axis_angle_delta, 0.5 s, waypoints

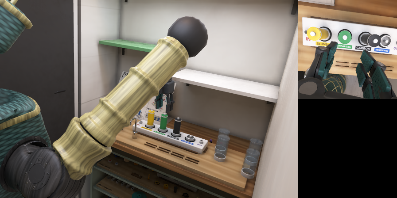R 813 -246 1033, 12 -3 -99, -25 -97 0, 52. Base. Camera -314 -626 1479, 87 36 -33, 41 -91 9

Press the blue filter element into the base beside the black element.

position: -1.9 20.2 -2.9; rotation: 0.57 0.71 0.41 0.2
base: 0.0 0.0 0.0
